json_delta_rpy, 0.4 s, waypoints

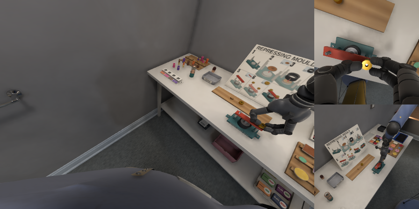R 503 -414 77, 0 0 -100, -40 -92 0, 17, tips 0 -22 158, 15 18 160, -15 17 161. Base. Camera 127 14 546, 61 18 -77, 27 -96 -1

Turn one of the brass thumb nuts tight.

{"arm": {"position": {"x": 0.2, "y": -1.2, "z": -0.5}, "rotation": {"roll": 0.4, "pitch": -0.4, "yaw": -45.2}, "grip": 0.01, "thumb": {"thumb_x": 0.0, "thumb_y": 7.9, "thumb_z": -3.2}, "index": {"index_x": 0.0, "index_y": -7.6, "index_z": -3.4}, "middle": {"middle_x": 0.0, "middle_y": -7.6, "middle_z": -3.5}}, "base": {"forward": 0.1, "left": 0.0, "turn_left": 0.0}}
